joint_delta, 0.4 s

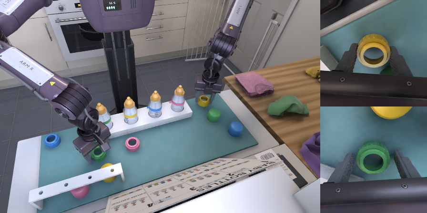R joints 76 39 -100 83 -70 -9 -77, 502 -208 29, 0 0 -100, 50 -86 0, 70. L joints 92 61 -123 110 -60 -10 107, 394 290 43, 0 0 -100, 50 87 0, 53. Torso joints 775. Base. Camera 905 -138 670, -63 26 -73, 35 94 3

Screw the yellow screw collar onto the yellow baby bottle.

R501500500500499500500500 L593486537578398558606490 B500500500
